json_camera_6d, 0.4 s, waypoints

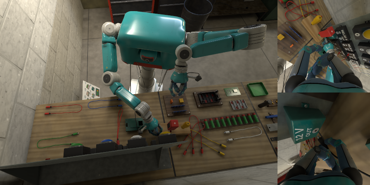R 122 263 907, 47 78 41, 17 -54 83, 0, tips 0 22 80, 12 0 123, 0 -7 98, -10 0 122. L 201 9 750, -2 89 46, 27 44 -85, 0, tips 0 -22 80, 16 0 123, 0 8 98, -15 0 123. Base. Camera 1860, 1 -42 -91
{"right": {"position": [0.122, 0.263, 0.907], "rotation": [-0.865, 0.321, 0.386, 0.170, -0.536, 0.827], "gripper": 0.000, "thumb": [0.000, 0.022, 0.080], "index": [0.012, 0.000, 0.123], "middle": [0.000, -0.007, 0.098], "ring": [-0.010, 0.000, 0.122]}, "left": {"position": [0.201, 0.009, 0.750], "rotation": [0.962, -0.111, 0.248, 0.272, 0.442, -0.855], "gripper": 0.000, "thumb": [0.000, -0.022, 0.080], "index": [0.016, 0.000, 0.123], "middle": [0.000, 0.008, 0.098], "ring": [-0.015, 0.000, 0.123]}, "base": [0.000, 0.000, 0.000]}

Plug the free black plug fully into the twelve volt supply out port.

{"right": {"position": [0.119, 0.271, 0.902], "rotation": [-0.871, 0.279, 0.405, 0.192, -0.565, 0.802], "gripper": 0.000, "thumb": [0.000, 0.024, 0.085], "index": [-0.003, 0.000, 0.115], "middle": [0.000, -0.017, 0.087], "ring": [0.005, 0.000, 0.112]}, "left": {"position": [0.202, 0.009, 0.750], "rotation": [0.964, -0.103, 0.245, 0.265, 0.445, -0.855], "gripper": 0.000, "thumb": [0.000, -0.023, 0.085], "index": [0.015, 0.000, 0.122], "middle": [0.000, 0.016, 0.088], "ring": [-0.015, 0.000, 0.123]}, "base": [0.000, 0.000, 0.000]}
